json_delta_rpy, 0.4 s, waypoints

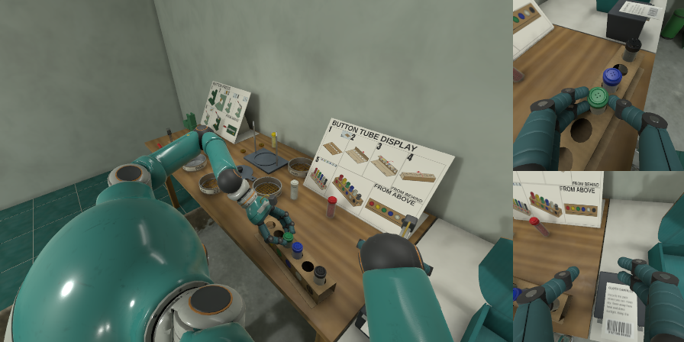R 464 -341 191, 66 13 -74, 20 -98 1, 55, tips 0 -37 145, 12 36 147, -12 36 147. L 400 -84 81, 32 -66 -67, -91 -40 -4, 24, tips 0 21 145, 12 -22 146, -12 -19 147. Base. Camera 71 -423 646, 48 67 -57, 79 -61 -6

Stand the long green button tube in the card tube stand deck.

{"right": {"position": {"x": -0.1, "y": 0.0, "z": 0.0}, "thumb": {"thumb_x": 0.0, "thumb_y": 0.0, "thumb_z": -0.1}, "index": {"index_x": 0.0, "index_y": -0.1, "index_z": 0.1}, "middle": {"middle_x": 0.0, "middle_y": 0.1, "middle_z": 0.1}}, "left": {"position": {"x": -0.1, "y": -0.1, "z": 7.1}, "grip": 0.25, "thumb": {"thumb_x": 0.0, "thumb_y": 4.6, "thumb_z": 0.4}, "index": {"index_x": 0.0, "index_y": -4.0, "index_z": 0.2}, "middle": {"middle_x": 0.0, "middle_y": -4.0, "middle_z": 0.2}}, "base": {"forward": -0.2, "left": -0.2, "turn_left": 0.0}}
